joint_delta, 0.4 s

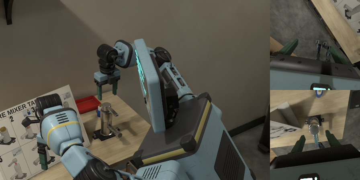R joints 158 40 -91 95 -62 107 -87, 488 -204 225, 0 0 -100, -54 -84 0, 70. L joints 2 136 60 92 128 -101 41, 484 286 258, 0 0 -100, 0 -100 0, 110. Torso joints 266. Base. Camera -88 1168 1157, 26 -81 -52, -94 -33 4

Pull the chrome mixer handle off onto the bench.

R481522489520480482529500 B500500500
